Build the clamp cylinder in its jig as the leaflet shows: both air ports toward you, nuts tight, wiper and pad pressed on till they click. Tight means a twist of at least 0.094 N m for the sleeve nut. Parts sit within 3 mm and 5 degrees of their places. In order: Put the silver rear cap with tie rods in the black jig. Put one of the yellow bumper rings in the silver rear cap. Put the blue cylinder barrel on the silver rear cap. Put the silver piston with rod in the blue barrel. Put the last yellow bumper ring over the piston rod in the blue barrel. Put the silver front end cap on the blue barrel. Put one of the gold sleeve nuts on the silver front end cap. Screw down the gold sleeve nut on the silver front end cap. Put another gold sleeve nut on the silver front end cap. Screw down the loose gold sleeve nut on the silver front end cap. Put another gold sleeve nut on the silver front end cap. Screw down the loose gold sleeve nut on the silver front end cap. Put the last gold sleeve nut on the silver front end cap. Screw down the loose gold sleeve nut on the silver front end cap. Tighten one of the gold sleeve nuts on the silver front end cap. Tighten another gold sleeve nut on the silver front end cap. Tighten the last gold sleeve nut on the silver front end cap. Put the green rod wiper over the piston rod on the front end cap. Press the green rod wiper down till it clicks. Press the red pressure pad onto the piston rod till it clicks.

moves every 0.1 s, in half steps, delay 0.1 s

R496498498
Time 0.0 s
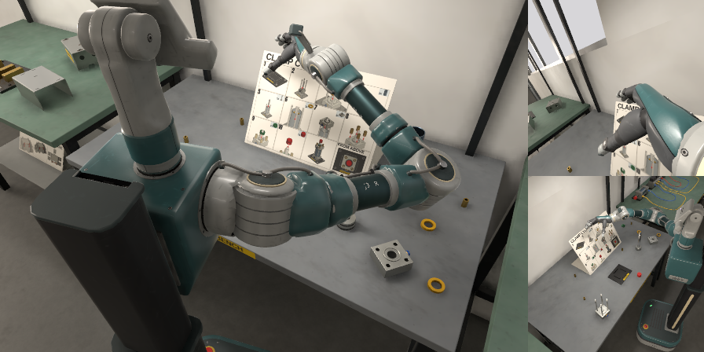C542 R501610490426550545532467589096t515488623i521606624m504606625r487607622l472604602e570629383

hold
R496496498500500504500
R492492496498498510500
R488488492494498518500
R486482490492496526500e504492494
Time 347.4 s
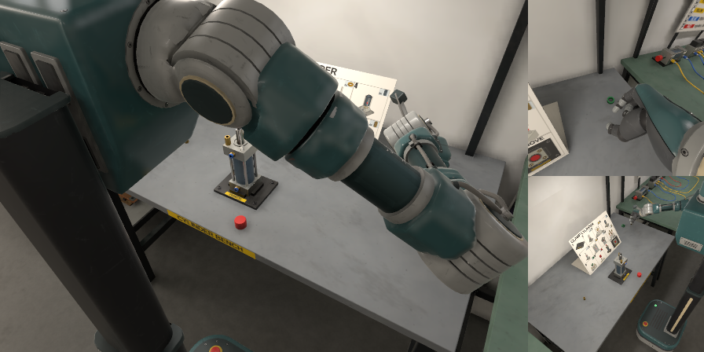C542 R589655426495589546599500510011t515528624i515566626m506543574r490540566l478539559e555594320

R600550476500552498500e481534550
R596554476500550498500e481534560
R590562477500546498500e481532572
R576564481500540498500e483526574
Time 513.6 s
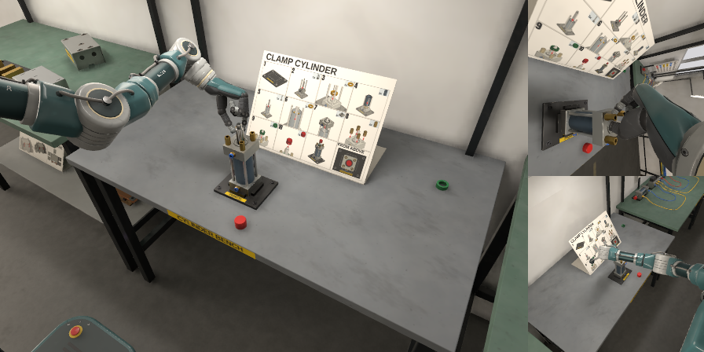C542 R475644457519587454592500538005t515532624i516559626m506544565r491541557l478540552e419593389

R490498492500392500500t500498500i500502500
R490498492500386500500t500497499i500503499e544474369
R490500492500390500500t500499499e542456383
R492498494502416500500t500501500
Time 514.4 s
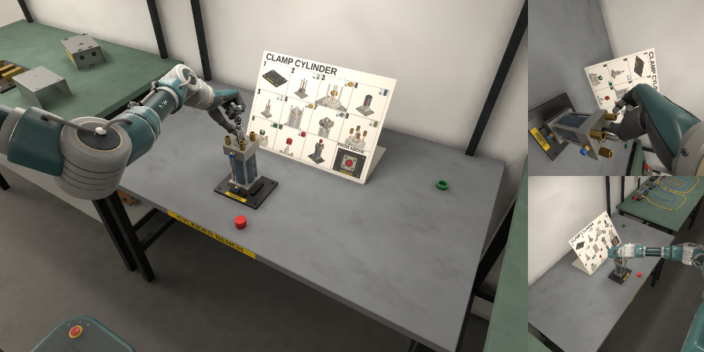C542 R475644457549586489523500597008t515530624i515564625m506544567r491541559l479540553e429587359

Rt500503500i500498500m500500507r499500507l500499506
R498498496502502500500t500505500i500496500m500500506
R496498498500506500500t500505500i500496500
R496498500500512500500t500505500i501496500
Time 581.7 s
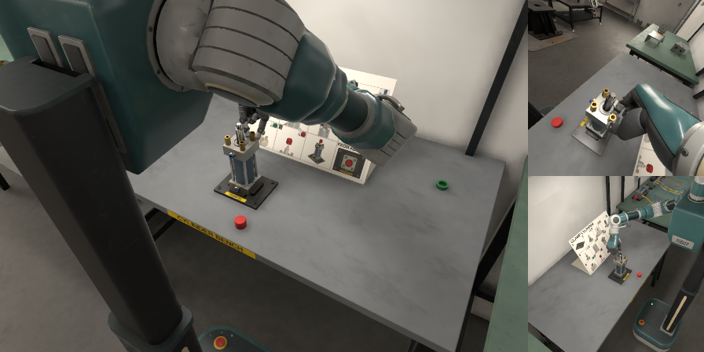C542 R484645452487595471408499539005t515530625i516556626m507543574r490540566l478539560e544600384

Rt504538483i506469481l501501497
R496498500t504535483m500500497r500500497
Ri506468482m500500497r500500497l501500498
Rm500500497l500500498
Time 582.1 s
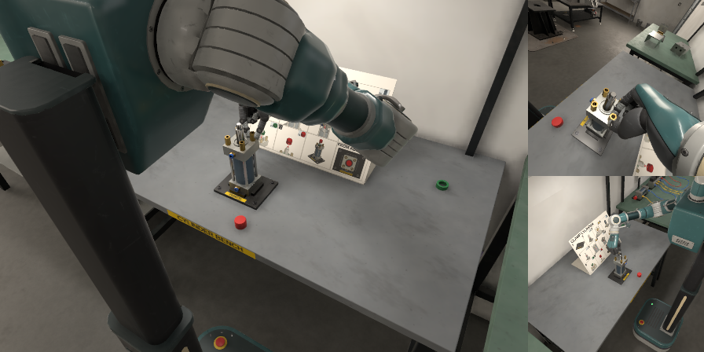C542 R485645452487595471408499539000t514534624i517555625m507543571r490540563l479540557e544600384

Rm500500497r500500497l500500498
hold
R496498502500504498500t506534484m500500497r500501497l500501498
R498498500500522498500
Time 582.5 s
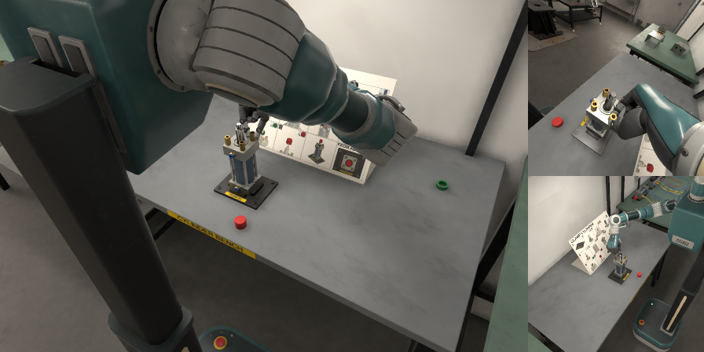C542 R485645452487595471408500540000t514534624i517555625m507543566r490540559l479540554e544600384

R500498500500544500500m500500497l500501498
R502498498502558500500m500501498r500501498l500501498
R500498498502558500500
R498498500500538500500
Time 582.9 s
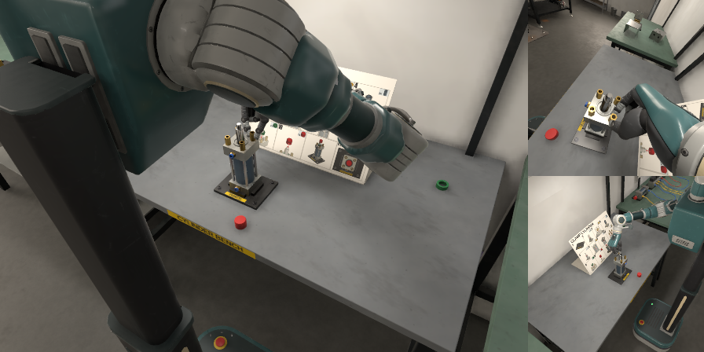C542 R485645452478595477427500568000t511535624i517555625m507544564r490542556l478542551e547603374

R498498500t510534484m500501499r499502499
R498498502
Rt512534484
hold
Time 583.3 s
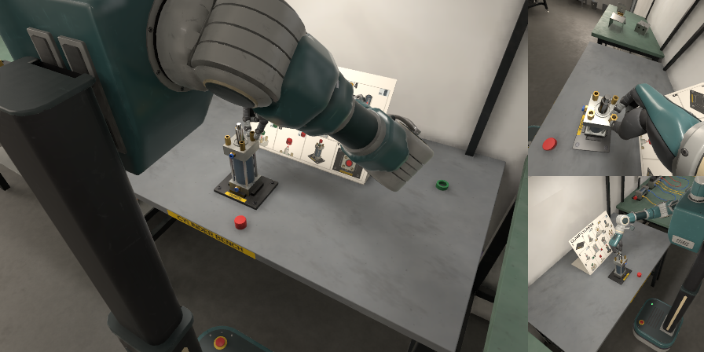C542 R485645452477595478432500573000t510535623i517555625m507545563r490543555l478542551e548603372

hold
hold
Rt512534484
hold
hold
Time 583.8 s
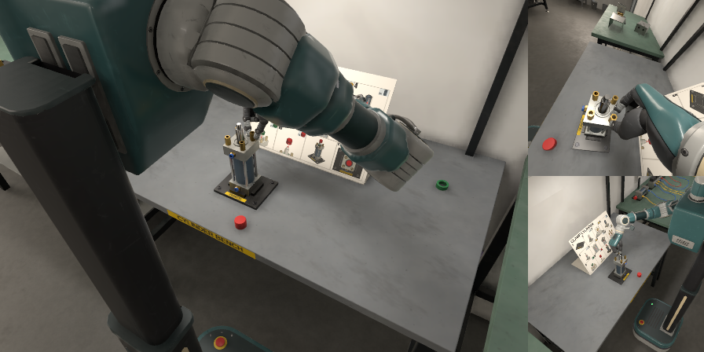C542 R485645452477595478432500573001t511534624i517555625m507545563r490543555l478542551e548603372

Rt513534484i506469482
hold
hold
R496498500502504500500
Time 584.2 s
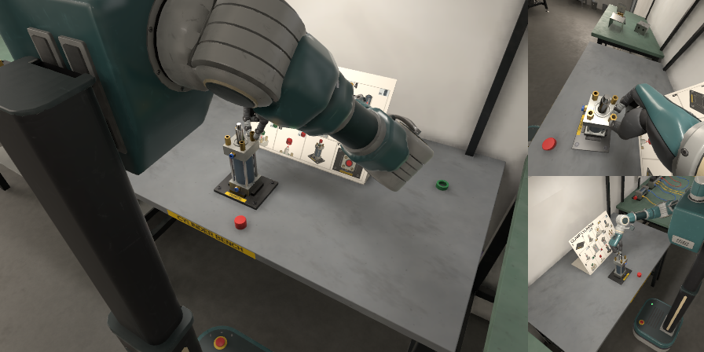C542 R485645452477595478432500573001t513534624i517555625m507545563r490543555l478542551e548603372

R498498498502508500500
R498498498500508500500
hold
Rt513534483
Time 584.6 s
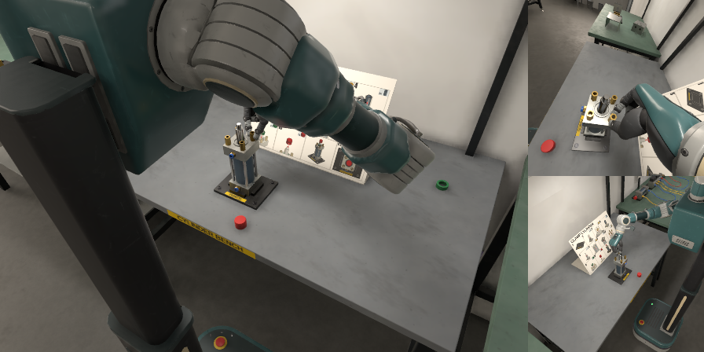C542 R485645452476595480434499576001t513534624i517555625m507545563r490543555l478542551e548603371

hold
hold
hold
hold
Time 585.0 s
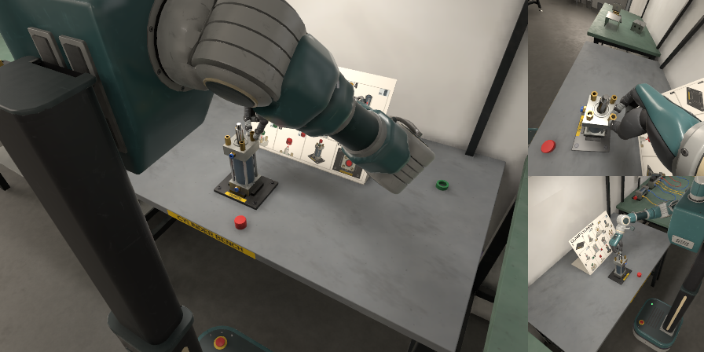C542 R485645452476595479435500576001t514534624i517555625m507545563r490543555l478542551e548603371

hold
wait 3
R498498498500530498500
R498498496500554498500
R498496496502546500500
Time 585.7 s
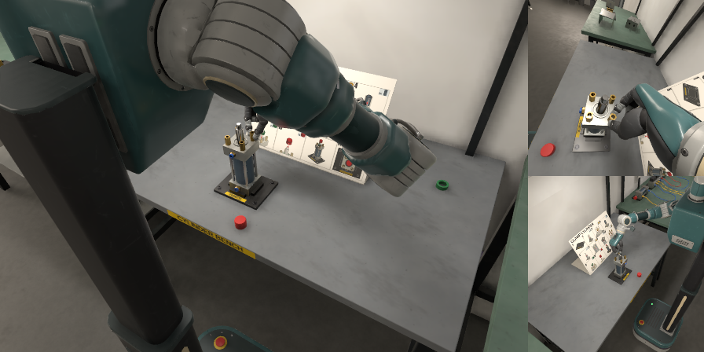C542 R485645452473595484449500586001t514534624i517555625m507545563r490543555l478542551e548605366

hold
hold
R496498502500502500500t513535483
hold
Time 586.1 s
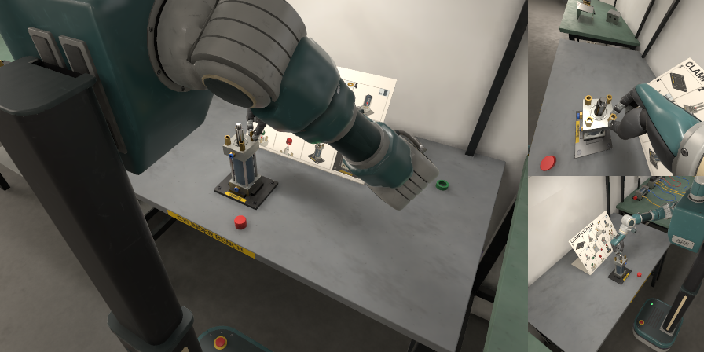C542 R486645452471595487456499590001t514534624i517555625m507545563r490543555l478542551e548606364

hold
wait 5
R498498498500524498500
R498498496500546498500t514535483
R498498496500540500500
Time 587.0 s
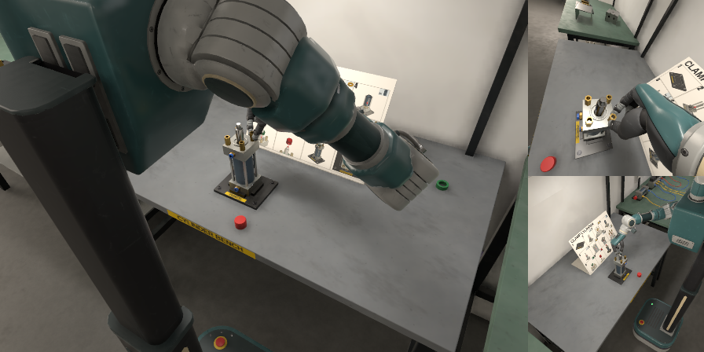C542 R486645452470595489465500594001t514534624i517555625m507545563r490543555l478542551e546608361

hold
R496498502
hold
hold
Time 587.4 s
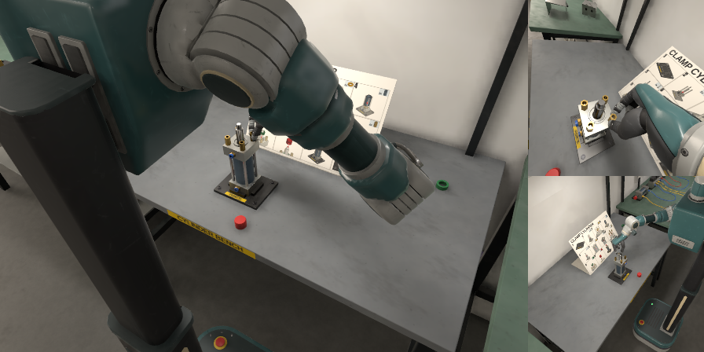C542 R486645452469595493477500597001t514534624i517555625m507545563r490543555l478542551e545609359

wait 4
Rt515535483
hold
hold
R496498498500516500500
R496498498500528500500
R496498498500524498500
